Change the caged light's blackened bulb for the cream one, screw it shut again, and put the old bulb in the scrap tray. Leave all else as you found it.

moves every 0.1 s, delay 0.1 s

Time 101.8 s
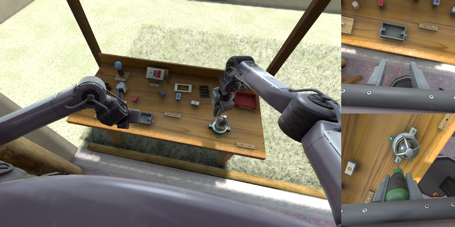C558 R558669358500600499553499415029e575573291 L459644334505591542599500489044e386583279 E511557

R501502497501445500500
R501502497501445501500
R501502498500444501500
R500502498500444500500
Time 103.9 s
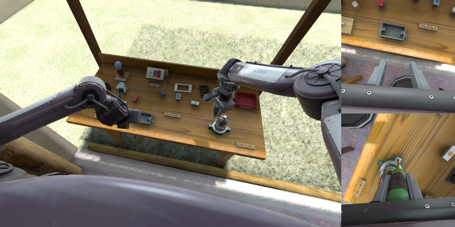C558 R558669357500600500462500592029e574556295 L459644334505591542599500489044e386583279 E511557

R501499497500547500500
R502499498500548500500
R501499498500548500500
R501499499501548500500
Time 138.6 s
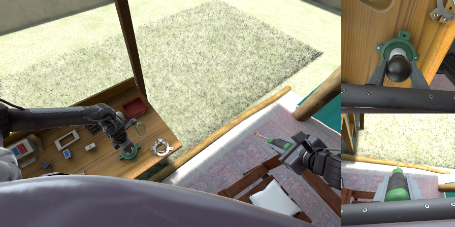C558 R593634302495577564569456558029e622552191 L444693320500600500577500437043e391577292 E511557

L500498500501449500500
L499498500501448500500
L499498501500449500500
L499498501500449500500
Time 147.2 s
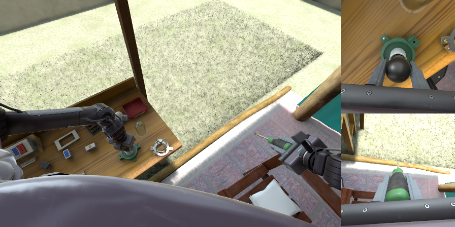C558 R593634302495577564569456558029e622552191 L444692320501600500599499487043e390579290 E511557

L499498500500450500500e500503498
L499498500500450500500
L499498500500450500500
L499498500500453500500
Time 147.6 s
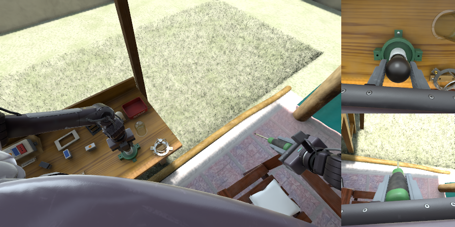C558 R593634302495577564569456558029e622552191 L444691320501600500581499559043e389580288 E511557

L499498499499471500500
L500498499500490500500
L500498499
hold
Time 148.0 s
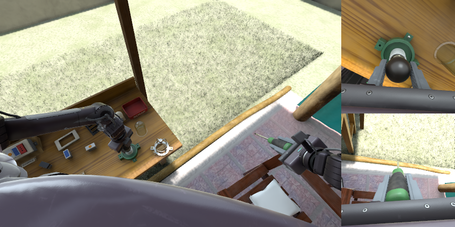C558 R593634302495577564569456558029e622552191 L444691320500600500546500589043e389582286 E511557

hold
L499489498
L499477499
L500470503501501500500
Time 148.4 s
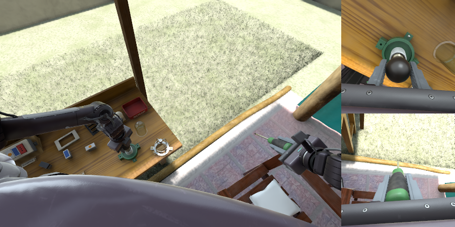C558 R593634302495577564569456558029e622552191 L444687320500600500546500589043e388581286 E511557

L500470509502503501500
L499483522506506504500
L499497536510509506500
L499505541511511507500
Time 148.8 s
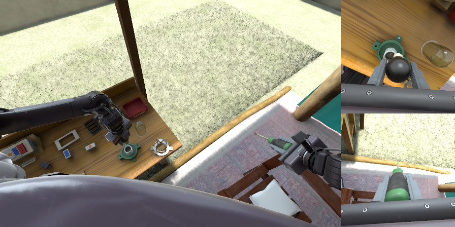C558 R593634302495577564569456558029e622552191 L444678327497600507552495585043e387577287 E511557

L499506542512511507500
L499505542513511508500
L499504541512511509500e514504513
L499504541511511509500e515503514
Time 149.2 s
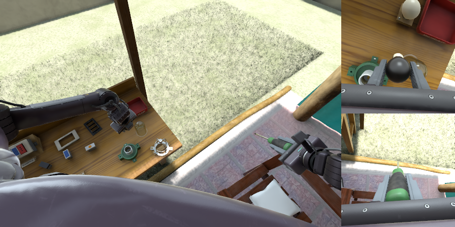C558 R593634302495577564569456558029e622552191 L444681348487595528569488572043e394581293 E511557

L499504542511511509500e516504513
L499505542511511510500e517504513
L499505542511510510500
L500504542511510511500
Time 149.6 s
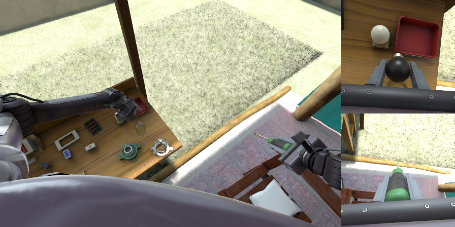C558 R593634302495577564569456558029e622552191 L444684368479587545581489558043e402582299 E511557

L500504540511510511500
L499503539510509511500
L499503537509508511500
L500502530508506509500
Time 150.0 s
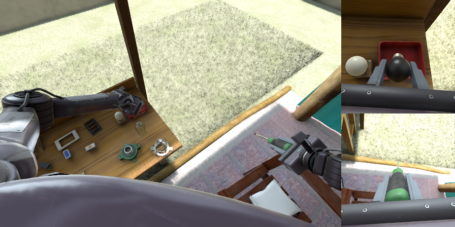C558 R593634302495577564569456558029e622552191 L444686385472575560589497545043e412584305 E511557

L500501520506504506500
L499500509503502503500
L499499502501501501500
hold
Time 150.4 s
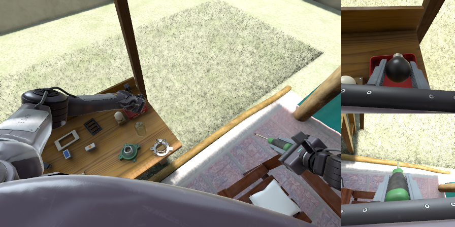C558 R593634302495577564569456558029e621552190 L444686391470570566591500541043e417585306 E511557

L499500498
hold
hold
L499508498
